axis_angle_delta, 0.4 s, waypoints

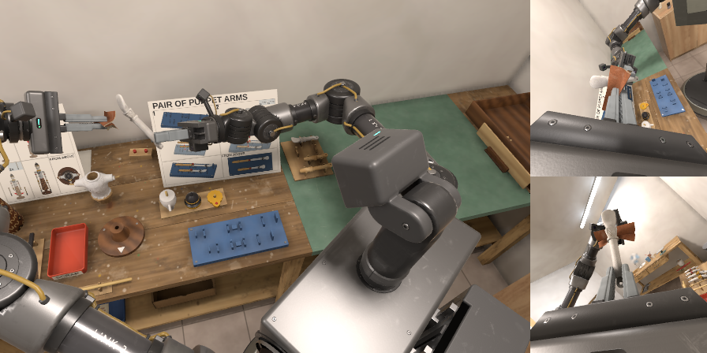R 573 30 454, 24 92 30, 82 -3 -57, 14. L 624 117 524, -30 -87 -39, -49 49 -72, 2. Base. Camera 49 292 1047, 38 -47 -80, -73 -68 5

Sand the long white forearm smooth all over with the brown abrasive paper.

right position: 0.1 0.0 0.0; rotation: -0.87 0.09 0.49 3.4; gripper: 0.0
left position: 0.6 -2.9 1.0; rotation: -0.84 0.50 0.23 0.2; gripper: 0.5
base: 0.0 0.0 0.0
